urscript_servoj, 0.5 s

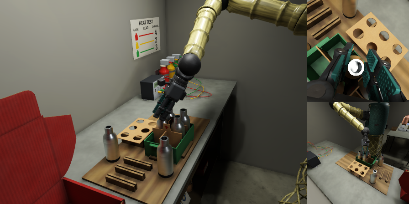R joints 114 38 49 116 60 49 84, 776 -133 167, 53 7 -85, 13 -99 0, 30. Torso joints 701. Camera 736 672 555, 7 -92 -39, -100 -5 -6
servoj([1.9942, 0.6712, 0.8545, 2.0207, 1.0403, 0.8591, 1.4627])
rq_move(187)
set_torso([0.701])

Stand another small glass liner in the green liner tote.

servoj([1.9951, 0.6726, 0.8541, 2.0190, 1.0462, 0.8561, 1.4582])
rq_move(160)
